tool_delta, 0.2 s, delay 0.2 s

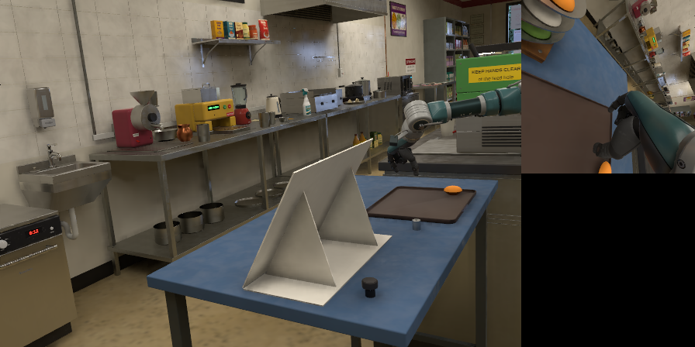R 444 331 1493, 31 93 20, -53 0 85, 44, tips 15 6 124, 15 87 125, 7 43 74, -10 40 66, -22 39 59. Base. Camera 440, -2 20 98, 100 9 0

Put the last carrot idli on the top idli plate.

R429468561498500494499t500500500i500500500m500500500r500500500l500500500 B500500500
